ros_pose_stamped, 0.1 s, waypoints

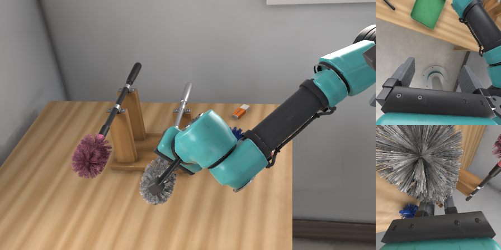R 893 -1 927, 51 -52 -68, 77 -9 64, 21. L 513 192 1144, 44 -5 -90, 1 -100 6, 94. Camera 730 769 1575, 12 -80 -59, -99 -7 -10
right_pose: {position: {x: 0.8935, y: -0.0012, z: 0.9273}, orientation: {x: 0.735, y: 0.549, z: 0.051, w: 0.394}}
right_gripper: {position: 0.0212}
left_pose: {position: {x: 0.5127, y: 0.1917, z: 1.1442}, orientation: {x: 0.974, y: 0.013, z: 0.226, w: 0.030}}
left_gripper: {position: 0.0940}

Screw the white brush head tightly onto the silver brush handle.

right_pose: {position: {x: 0.8932, y: -0.0011, z: 0.9276}, orientation: {x: 0.736, y: 0.550, z: 0.048, w: 0.392}}
right_gripper: {position: 0.0000}
left_pose: {position: {x: 0.5127, y: 0.1915, z: 1.1443}, orientation: {x: 0.974, y: 0.013, z: 0.226, w: 0.030}}
